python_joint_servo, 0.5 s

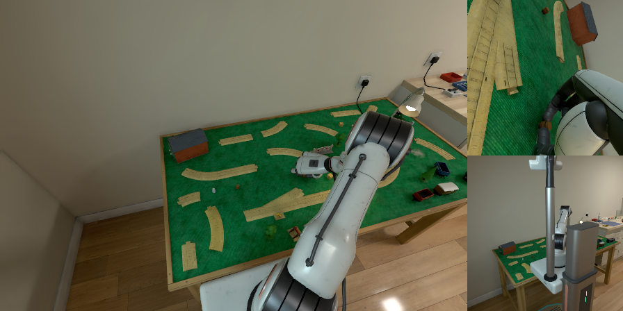R joints 51 54 92 -98 -55 24, 572 -388 753, 36 -25 -90, 55 83 -1, 3, tips 24 48 154, 26 81 156, 9 63 90, -14 60 80, -31 59 73. Torso joints 551. Base. Head -16 47. Camera 18 133 1617, 66 -18 -73, -27 -96 0
arm.servo_j([0.891, 0.947, 1.599, -1.705, -0.954, 0.412])
arm.gripper.move(0.003)
arm.move_thumb(0.024, 0.048, 0.154)
arm.move_index(0.026, 0.081, 0.156)
arm.move_middle(0.009, 0.063, 0.090)
arm.move_ring(-0.014, 0.060, 0.080)
arm.move_little(-0.031, 0.059, 0.073)
torso.move(0.551)
base.move(0.000, 0.000, 0.000)
head.move(-0.275, 0.817)

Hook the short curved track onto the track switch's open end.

arm.servo_j([0.863, 0.955, 1.598, -1.683, -0.933, 0.401])
arm.gripper.move(0.000)
arm.move_thumb(0.025, 0.053, 0.152)
arm.move_index(0.027, 0.076, 0.154)
arm.move_middle(0.009, 0.064, 0.089)
arm.move_ring(-0.014, 0.062, 0.079)
arm.move_little(-0.030, 0.059, 0.072)
